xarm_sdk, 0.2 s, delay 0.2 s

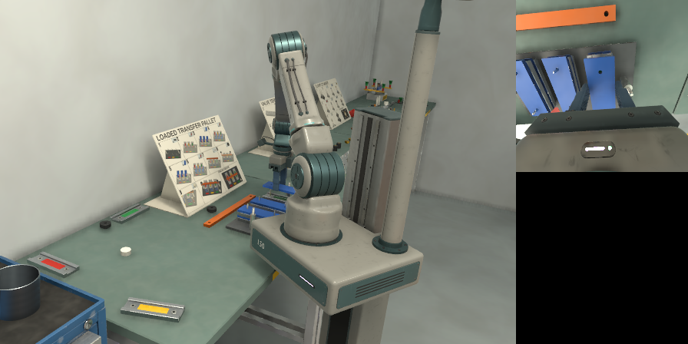R -139 -430 90, 0 0 -100, -86 -50 0, 47. Base. Camera 806 856 691, -52 -79 -33, -85 53 7
arm.set_servo_cartesian([-139.0, -429.8, 90.2, -179.9, 0.1, -59.7])
arm.set_gripper_position(363)
base.move(0.0, 0.0, 0.0)

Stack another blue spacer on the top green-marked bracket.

arm.set_servo_cartesian([-137.0, -431.4, 86.3, -179.3, 0.2, -59.2])
arm.set_gripper_position(286)
